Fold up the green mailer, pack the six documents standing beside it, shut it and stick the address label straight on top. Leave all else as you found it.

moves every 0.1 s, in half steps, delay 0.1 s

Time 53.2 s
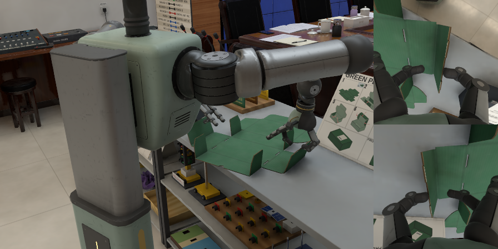C522 R587665585489599509424486563034t500477626i523603629m500529630r477603629e599566509 L501666656511599491424515563033t500522625i523397629m500471630r477397629e425569655

R526484473t500493502 L468484521t500508503
R511470483t500493501 L481472510
R496458500 L500458496t500506501
R494470503 L506468494
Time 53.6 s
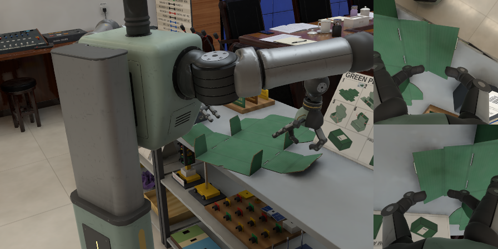C522 R590660582489599510424485563041t500471628i523603629m500529630r477603629e600563505 L497661659512599490424515563039t500529628i523397629m500471630r477397629e420566655

R497490501
hold
hold
Rt500499501
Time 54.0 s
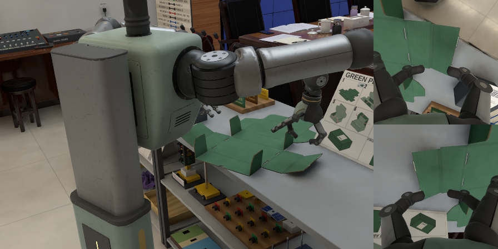C522 R590658583489599509424485563042t500470628i523603629m500529630r477603629e599562505 L498658659511599490424515563042t500531629i523397629m500471630r477397629e421566655

Rt500494507i500496504m500505506r500496504
Rt500482515i500487510m500519514r500487510
Rt500468516i500479514m500534515r500479514
Rt500463510i500476514m500536509r500476514
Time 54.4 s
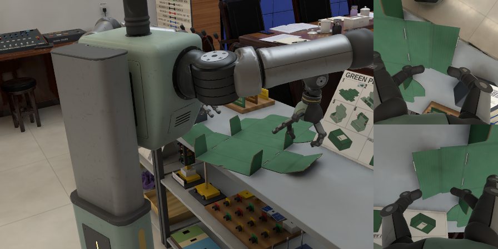C522 R590658582489599509424486563079t500453643i523591638m500549644r477591638e599562505 L498658659511599490424515563042t500531629i523397629m500471630r477397629e421566654

R498498499t500475503
Rt500484498
Rm500503500
Rt500496499
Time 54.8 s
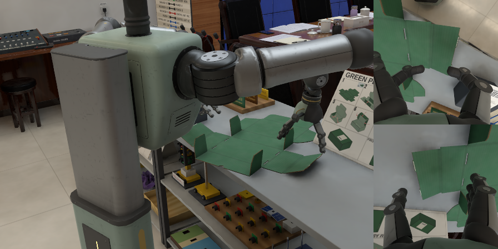C522 R590658583489599509424486563126t500426645i523575646m500573647r477575646e599562506 L498658659511599490424515563042t500531629i523397629m500471630r477397629e421566654

R494496503t500501500i500497500m500498500r500497500 L500496491499498497500
R469488529497500496500t500506500i500494500m500494500r500494500 L505490457493482492500e480502499
R439480554495500493500t500510500i500491500m500491500r500491500e480486580 L510482419486466483500e457508495
R424474566493500492500t500511500i500490500m500490500r500490500e470480598 L512478402484460480500
